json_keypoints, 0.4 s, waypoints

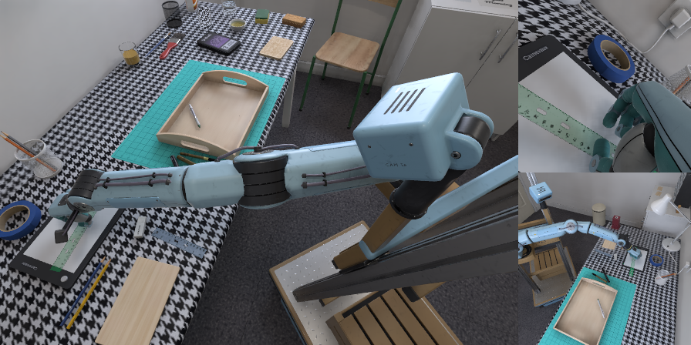R 581 788 19, 8 9 -99, 61 78 12, 7, tips 18 31 106, 18 62 108, 6 44 74, -10 40 66, -21 39 59. Camera 52 497 729, 52 -27 -81, -46 -89 0
{"arm": {"points": [571.3, 777.8, 138.6, 572.7, 777.9, 17.8, 589.1, 798.9, 21.0], "thumb": [17.6, 31.2, 106.3], "index": [17.9, 62.5, 107.6], "middle": [6.2, 43.5, 74.2], "ring": [-9.7, 40.3, 66.2], "little": [-21.0, 38.8, 59.4]}}

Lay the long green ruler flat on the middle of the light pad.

{"arm": {"points": [596.9, 762.8, 146.1, 583.9, 745.4, 26.0, 611.5, 779.8, 26.1], "thumb": [16.2, 20.2, 105.9], "index": [16.6, 74.4, 107.4], "middle": [6.1, 43.8, 73.9], "ring": [-9.7, 40.3, 66.3], "little": [-20.7, 38.8, 59.4]}}
